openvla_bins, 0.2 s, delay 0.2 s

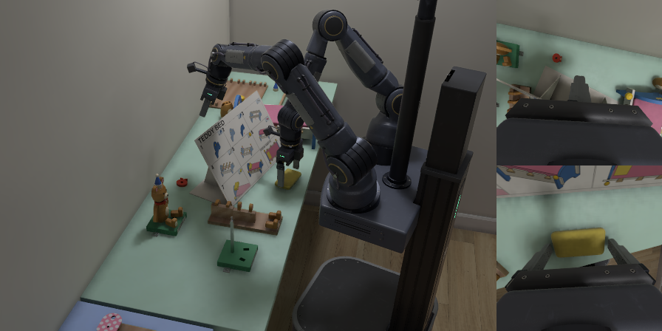R 139 30 2006, 0 82 57, 49 -50 72, 110. L -150 -177 1946, -35 74 57, 15 -56 82, 0. Base. Camera 1191, 0 -82 -57

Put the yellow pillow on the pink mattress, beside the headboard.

128 128 128 128 128 128 234 128 128 128 128 128 128 0 128 128 128
